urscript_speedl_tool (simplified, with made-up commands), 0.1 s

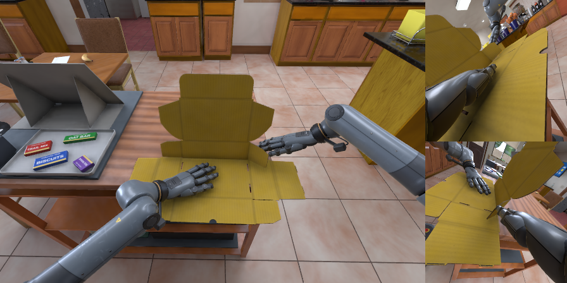R 255 532 429, -13 98 -18, -91 -5 40, 28, tips 58 103 74, 33 143 97, 6 153 101, -22 145 97. L -59 594 341, 31 93 21, -71 37 -60, 28, tips 58 -103 74, 33 -142 97, 6 -153 101, -22 -144 97. Base. Head 0 45. Camera 1399, 0 71 71, 100 0 0

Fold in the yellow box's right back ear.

right: speedl(in_tool([0.134, -0.004, 0.001, 0.05, -0.22, -0.44]), a=5)
right: rq_move(179)
right: set_thumb([-0.002, 0.003, -0.011])
right: set_index([0.000, 0.000, 0.000])
right: set_middle([0.000, 0.000, 0.000])
right: set_ring([0.000, 0.000, 0.000])
left: speedl(in_tool([0.000, 0.000, 0.000, 0.00, 0.00, 0.00]), a=5)
left: rq_move(219)
left: set_thumb([0.000, 0.000, 0.000])
left: set_index([0.000, -0.006, -0.012])
left: set_middle([0.000, 0.000, 0.000])
left: set_ring([0.000, 0.000, 0.000])
set_base([0.000, 0.000, 0.00])
set_head([0.00, 0.00])
